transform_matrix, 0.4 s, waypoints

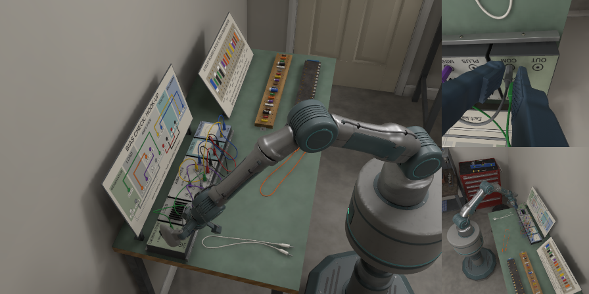R 679 329 84, 43 -7 -90, 27 96 6, 16. Base. Camera 252 995 1328, 26 -63 -73, -94 -33 -5
matrix: -0.862 0.273 0.427 0.679 0.271 0.960 -0.067 0.329 -0.428 0.058 -0.902 0.084; gripper: 0.016
base: 0.000 0.000 0.000

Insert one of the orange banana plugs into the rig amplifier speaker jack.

matrix: -0.892 0.131 0.433 0.642 0.097 0.990 -0.100 0.327 -0.442 -0.047 -0.896 0.159; gripper: 0.025
